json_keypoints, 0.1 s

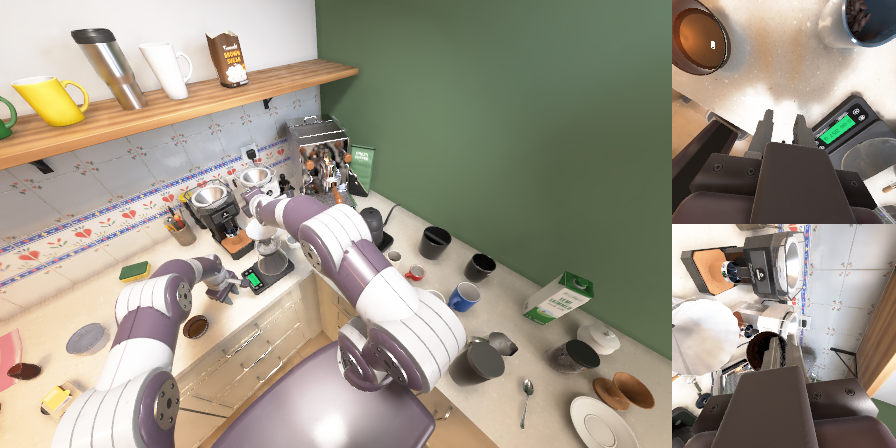R 616 -204 368, 90 -6 -43, 43 17 89, 11. L 543 -1 58, 7 -1 -100, 56 -83 4, 30. Base. Head -40 46. Camera 4 -53 842, 53 -45 -72, -64 -77 0
{"right": {"points": [508.0, -197.0, 419.4, 609.5, -206.5, 354.1, 622.7, -201.4, 381.1]}, "left": {"points": [534.9, -0.3, 177.2, 556.9, -22.2, 58.6, 528.9, 19.5, 56.4]}, "base": [0.0, 0.0, 0.000], "head": [-0.699, 0.804]}

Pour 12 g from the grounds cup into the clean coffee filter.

{"right": {"points": [505.3, -194.3, 413.0, 611.7, -202.6, 357.1, 619.5, -198.5, 375.0]}, "left": {"points": [535.4, 0.1, 177.0, 557.5, -21.9, 58.4, 529.5, 19.8, 56.1]}}
